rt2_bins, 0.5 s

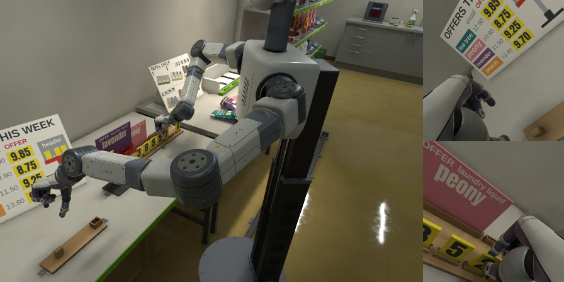R 424 -377 72, 13 -13 -98, 74 -65 18, 0, tips 15 37 125, 16 54 126, 6 43 74, -10 41 65, -21 39 60. L 705 250 191, 17 20 -97, -82 57 -2, 32, tips 15 -14 124, 15 -79 125, 6 -43 74, -10 -40 66, -21 -39 60. Base. Camera 382 920 831, -14 -84 -52, -99 12 8

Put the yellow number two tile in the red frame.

0 129 132 163 128 128 128 255 128 133 126 128 124 126 128 129 124 128 128 124 128 128 124 128 128 128 128 128 128 170 128 128 128 128 128 128 128 128 128 128 128 128 128 128 128 128 128 128
